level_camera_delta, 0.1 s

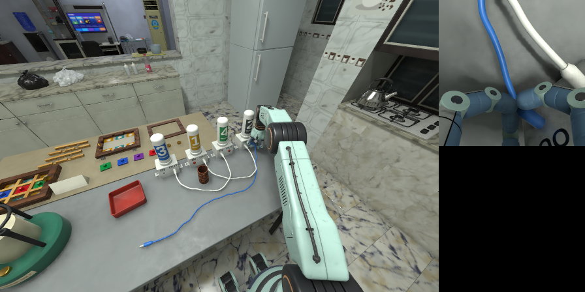R 233 647 687, 0 100 -1, -61 0 79, 0, tips 0 -2 132, 11 7 132, -9 3 131. Base. Camera 678, 0 68 73, 100 0 0

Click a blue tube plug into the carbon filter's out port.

R495500513501501500522t500523479i473484471m524487472 B500500500
